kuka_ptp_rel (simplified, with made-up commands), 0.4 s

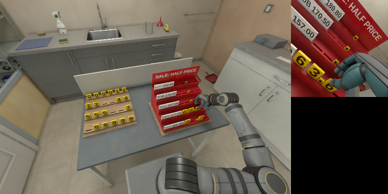R joints 117 94 101 106 -82 60 -10, 389 -329 134, 11 2 -99, 99 -4 11, 17, tips 13 24 105, 18 54 106, 3 54 106. Torso joints 512. Base. Head -17 46. Camera 16 134 706, 67 -20 -72, -28 -96 0

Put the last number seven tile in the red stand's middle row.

PTP_REL {A1 0.16, A2 -5.54, A3 2.56, A4 14.74, A5 -3.37, A6 -1.74, A7 17.97}
GRIP(17.3)
SET_torso({t1 -2.6})
